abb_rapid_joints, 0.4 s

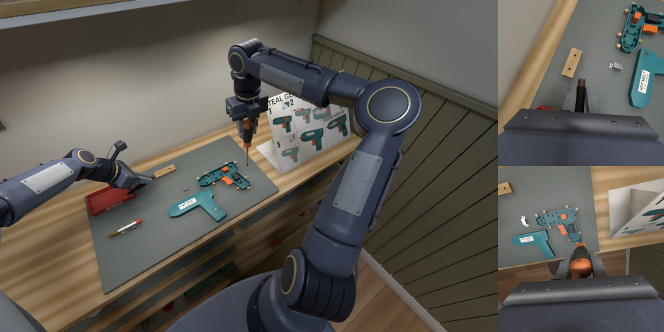R joints 39 31 62 79 -46 92 -157, 490 -293 1050, 0 0 -100, -3 -100 0, 33. L joints 5 55 18 72 -5 43 114, 627 47 876, 18 -53 -83, -95 -33 0, 17. Torso joints 477. Base. Camera 41 -40 1487, 56 -33 -76, -50 -87 0
T_ROB_R: MoveAbsJ [39.4,31.4,61.6,79.0,-46.0,92.5,-157.1], vmax, fine, tool0;
T_ROB_R: g_MoveTo 32.8;
T_ROB_L: MoveAbsJ [5.2,54.9,18.1,71.9,-4.7,42.9,114.1], vmax, fine, tool0;
T_ROB_L: g_MoveTo 16.6;
Set_torso [477.1];
Set_base [0.0,0.0,0.0];

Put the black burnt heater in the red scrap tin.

T_ROB_R: g_MoveTo 0.3;
T_ROB_L: MoveAbsJ [12.7,54.3,17.0,66.7,-2.3,47.1,109.7], vmax, fine, tool0;
T_ROB_L: g_MoveTo 0.2;
Set_base [0.0,-0.1,0.0];
